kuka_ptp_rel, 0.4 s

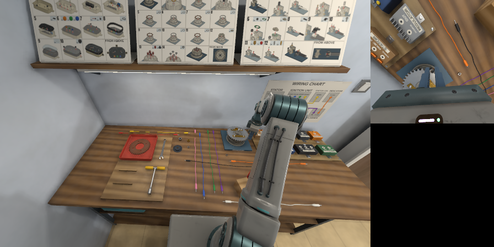R joints 24 47 0 79 0 54 -82, 615 -246 128, -1 -1 -100, -86 52 0, 12. Torso joints 591. Base. Head 2 41. Camera 8 154 761, 75 3 -66, 4 -100 0

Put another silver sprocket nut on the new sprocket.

PTP_REL {A1 2.56, A2 5.05, A3 9.83, A4 -8.25, A5 -9.27, A6 4.27, A7 -33.70}
GRIP(0.2)
